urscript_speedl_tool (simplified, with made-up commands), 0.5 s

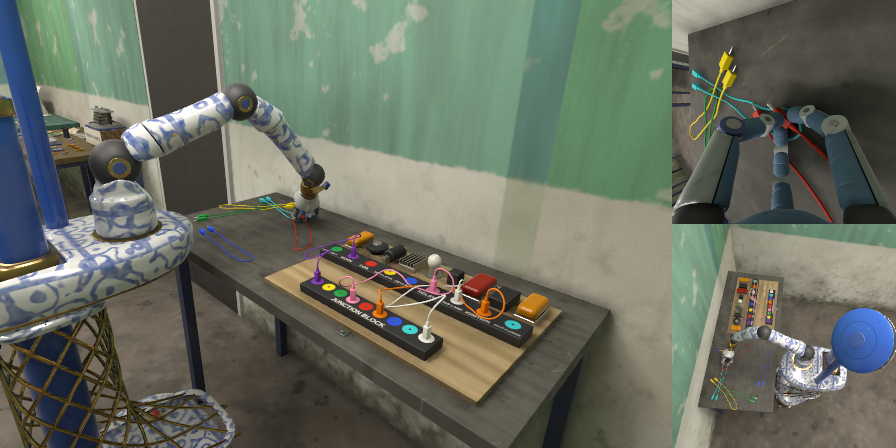R -115 540 1453, -18 76 62, 24 65 -73, 9, tips 0 -9 143, 14 5 146, -14 3 146. Base. Camera 558, 0 37 93, 100 -1 0

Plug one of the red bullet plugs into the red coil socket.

speedl(in_tool([-0.001, -0.001, 0.001, 0.00, 0.00, 0.00]), a=5)
rq_move(209)
set_thumb([0.000, -0.020, 0.005])
set_index([0.008, 0.013, 0.001])
set_middle([-0.007, 0.013, 0.002])
set_base([0.000, 0.000, 0.000])
